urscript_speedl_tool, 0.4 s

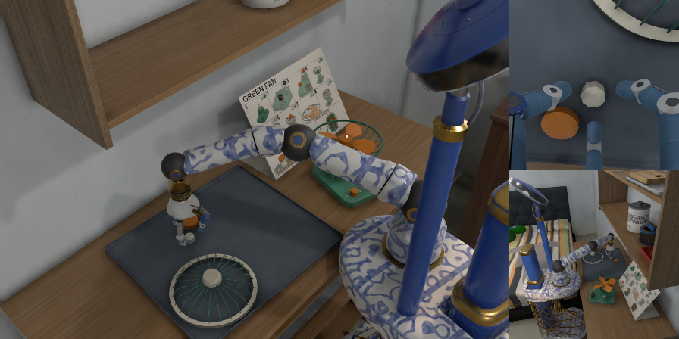R -243 1150 1070, 1 100 0, -95 1 -32, 54, tips 0 -35 146, 31 17 147, -30 17 147. Base. Camera 1190, -3 65 76, 100 4 0

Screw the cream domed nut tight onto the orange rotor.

speedl(in_tool([-0.003, -0.001, 0.044, 0.00, 0.00, -0.05]), a=5)
rq_move(178)
set_thumb([0.000, 0.008, 0.000])
set_index([-0.008, -0.005, -0.001])
set_middle([0.009, -0.003, -0.001])
set_base([0.000, 0.000, 0.000])
